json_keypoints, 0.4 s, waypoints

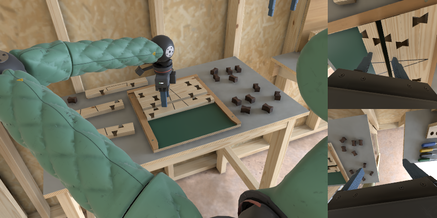R 744 -542 279, 0 0 -100, 0 -100 0, 110. L 712 25 60, 0 0 -100, 84 -54 0, 55. Camera -42 360 641, 73 -32 -61, -44 -90 -6
{"right": {"points": [743.7, -541.6, 399.2, 743.5, -476.5, 279.2, 743.5, -606.5, 279.2]}, "left": {"points": [712.6, 25.1, 180.2, 744.2, 4.2, 60.3, 680.7, 44.9, 60.2]}}

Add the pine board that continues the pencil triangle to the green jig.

{"right": {"points": [743.6, -542.7, 398.8, 743.3, -477.7, 278.8, 743.4, -607.7, 278.8]}, "left": {"points": [747.3, 91.4, 180.5, 759.3, 56.1, 60.4, 734.6, 127.4, 60.6]}}
